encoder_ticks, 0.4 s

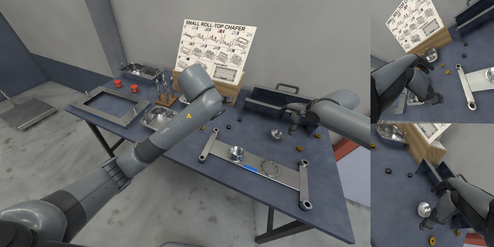R joints 42 81 -51 99 70 -45 27, 641 -384 134, 0 1 -100, 99 12 0, 88, tips 17 -5 124, 28 99 125, 6 100 124, -13 40 66. L joints 42 12 -36 112 10 -109 49, 555 4 227, 1 1 -100, -100 4 -1, 75, tips 17 -1 124, 28 -92 125, 6 -92 125, -13 -40 66. Torso joints 627. Base. Camera 131 9 604, 70 8 -71, 12 -99 0
2528,2967,1470,3170,2840,1531,2360,88,17,-5,124,28,99,125,6,100,124,-13,40,66,2526,2184,1633,3322,2156,813,2600,75,17,-1,124,28,-92,125,6,-92,125,-13,-40,66,627,0,0,2048

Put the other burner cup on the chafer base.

2562,2839,1414,2969,2877,1596,2213,89,17,-6,123,29,99,125,6,99,125,-13,40,67,2527,2184,1634,3324,2156,811,2600,74,17,-2,124,27,-92,125,6,-92,125,-13,-40,66,627,0,0,2048
